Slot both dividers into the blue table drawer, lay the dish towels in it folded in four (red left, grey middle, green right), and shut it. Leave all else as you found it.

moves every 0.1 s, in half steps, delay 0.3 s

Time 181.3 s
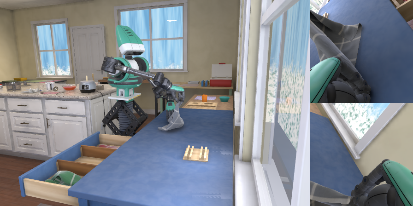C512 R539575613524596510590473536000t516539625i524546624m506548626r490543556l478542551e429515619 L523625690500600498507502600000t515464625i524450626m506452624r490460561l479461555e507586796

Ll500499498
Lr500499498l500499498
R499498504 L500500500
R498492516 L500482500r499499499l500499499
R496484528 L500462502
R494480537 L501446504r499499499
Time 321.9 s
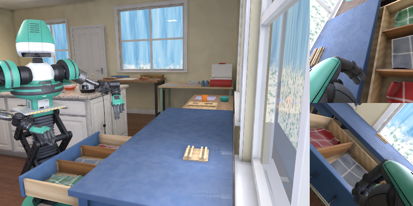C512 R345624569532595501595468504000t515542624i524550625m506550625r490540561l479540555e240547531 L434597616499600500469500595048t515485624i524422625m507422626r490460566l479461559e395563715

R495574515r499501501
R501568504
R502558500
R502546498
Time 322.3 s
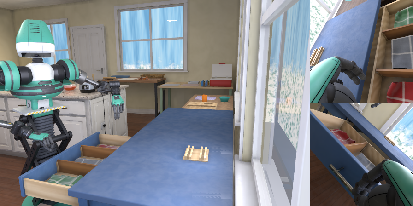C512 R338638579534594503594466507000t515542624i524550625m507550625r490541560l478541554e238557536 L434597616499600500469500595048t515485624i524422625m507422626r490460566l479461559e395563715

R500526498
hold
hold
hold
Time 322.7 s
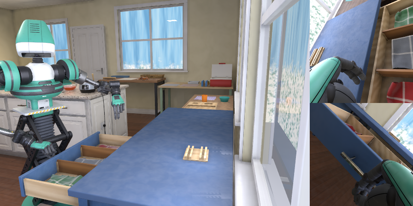C512 R339651580534594503594466508000t515542624i524550625m507550625r490542561l478540555e240566541 L434597616499600500469500595048t515485624i524422625m507422626r490460566l479461559e395563715

R518500494
R538500488
R551500485498500500500
R553500483
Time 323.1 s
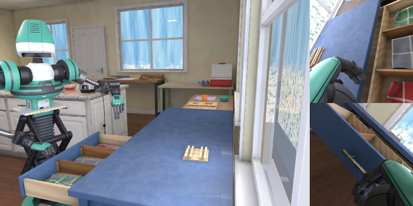C512 R339652580534594503594466507000t515542624i524550625m507550625r490542561l478540555e240566541 L434597616499600500469500595048t515485624i524422625m507422626r490460566l479461559e395563715

R565500478
R583502470m500503501e565516484
R592502466t500505499
R592502466t500504499m500504502
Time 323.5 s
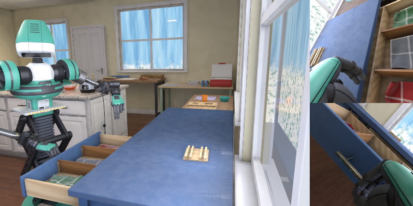C512 R351652577534594503594466508000t516540624i524550625m506546623r490542561l478540555e247571540 L433597616500600500469500595048t515485624i524422625m507422626r490460566l479461559e395563715

R590502465
R588502467t500504498
R590502467m500504501
R590504467
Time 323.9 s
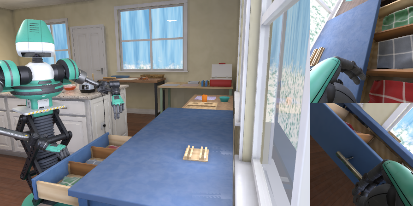C512 R367652571534594502594465508000t516540624i524550625m506546624r490542561l478540555e259573538 L434597616499600500469500595048t515485624i524422625m507422626r490460566l479461559e395563715

R590504465
R590504465m500505502
R590504465
R588504467
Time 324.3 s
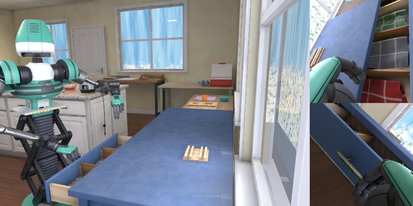C512 R384652566535594502593465508000t516540624i524550625m506546623r490542561l478540555e274574537 L434597616500600500469500595048t515485624i524422625m507422626r490460566l479461559e395563715

R588506467
R588506467
R583506468502500502500
R574506472
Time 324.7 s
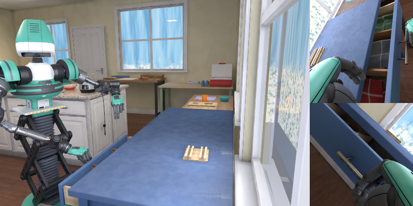C512 R402652560535594502593465508000t516540624i524550625m506546623r490542561l478540555e290573538 L434597616500600500469500595048t515485624i524422625m507422626r490460566l479461559e395563715

R556506478t501503499
R537504484
R519504490
Rt500503499
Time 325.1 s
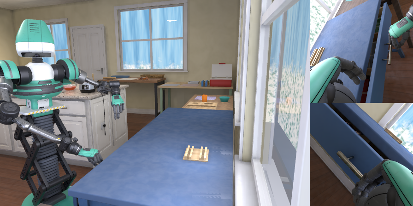C512 R418652554534594503593465508000t516540624i524550625m506547623r490542561l478540555e307571544 L434597616500600500469500595048t515485624i524422625m507422626r490460566l479461559e395563715

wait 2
R503504497
R507504495
R512504492500502502500
R512504492
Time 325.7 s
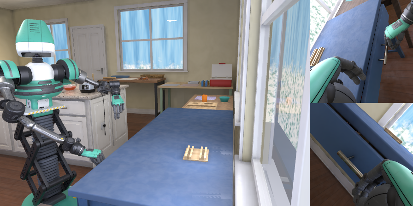C512 R422652553534594503593466508000t516540624i524550625m506547623r490542561l478540555e313570547 L434597616499600500469500595048t515485624i524422625m507422626r490460566l479461559e395563715

R512504492
R512504492
R512504491
R512504492
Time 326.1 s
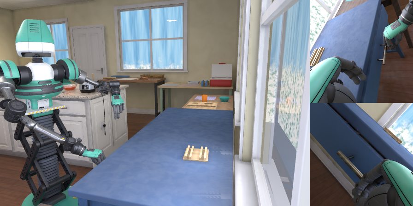C512 R423652553534594502594466508000t516540624i524550625m506547623r490542561l478540555e314569548 L434597616500600500469500595048t515485624i524422625m507422626r490460566l479461559e395563715

R510506492
R510506494
R510504494
R510502494t500503499m500502501
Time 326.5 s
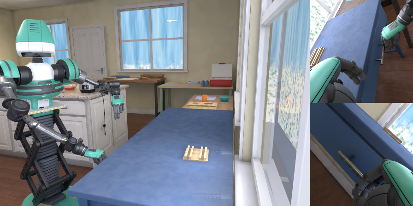C512 R426652552534594502594466508000t516540624i524550625m506548624r490542561l478540555e317569551 L434597616499600500469500595048t515485624i524422625m507422626r490460566l479461559e395563715

R510504492502502502500
R512504491
R513506489t500504499
R499504496
